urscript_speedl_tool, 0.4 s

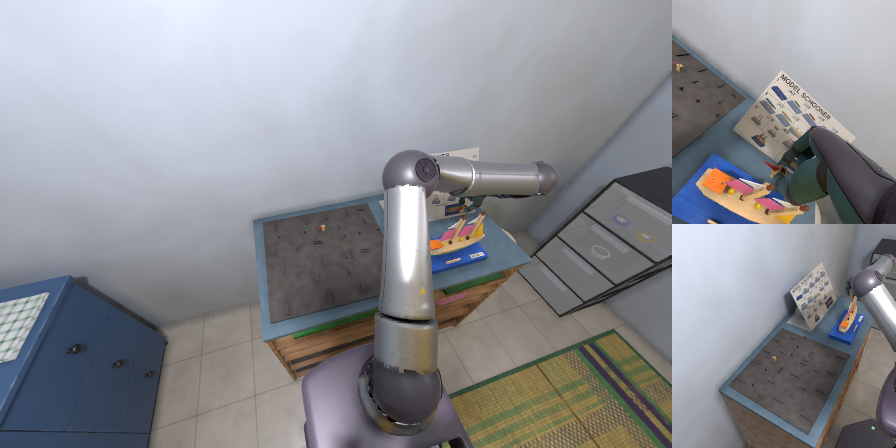R 425 539 562, 1 100 5, -27 -5 96, 1, tips 16 35 124, 16 58 125, 7 45 63, -10 42 56, -22 42 51. Base. Head -16 47. Camera 812, 0 74 67, 100 0 0

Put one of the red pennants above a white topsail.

speedl(in_tool([-0.006, -0.004, 0.029, 0.00, 0.00, 0.00]), a=5)
rq_move(254)
set_thumb([0.000, 0.000, 0.000])
set_index([0.000, 0.000, 0.000])
set_middle([0.000, 0.000, 0.000])
set_ring([0.000, 0.000, 0.000])
set_little([0.000, 0.000, 0.000])
set_base([0.000, 0.000, 0.000])
set_head([0.00, 0.00])
